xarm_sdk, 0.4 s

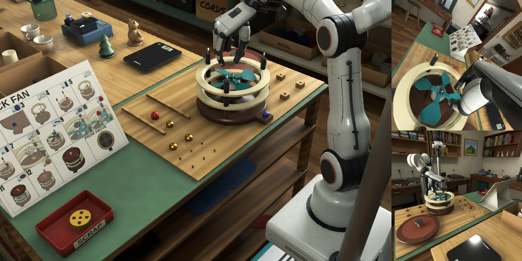R 592 -117 177, 5 3 -100, 39 92 4, 16, tips 21 40 177, 22 92 178, 9 62 105, -14 56 92, -30 55 83. Base. Camera -240 860 883, 56 -54 -62, -71 -70 -3
arm.set_servo_cartesian([592.1, -116.8, 177.1, 177.5, 2.0, 157.0])
arm.set_gripper_position(98)
arm.move_thumb(21.2, 40.1, 176.5)
arm.move_index(21.9, 92.4, 177.7)
arm.move_middle(8.6, 61.8, 105.2)
arm.move_ring(-13.8, 56.3, 92.1)
arm.move_little(-29.8, 55.0, 83.2)
base.move(0.0, 0.0, 0.0)

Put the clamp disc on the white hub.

arm.set_servo_cartesian([629.1, -177.2, 238.1, 178.0, 1.7, 128.7])
arm.set_gripper_position(236)
arm.move_thumb(21.2, 25.9, 176.5)
arm.move_index(21.6, 107.6, 177.7)
arm.move_middle(8.3, 61.7, 105.3)
arm.move_ring(-13.8, 56.9, 93.5)
arm.move_little(-29.9, 55.9, 84.9)
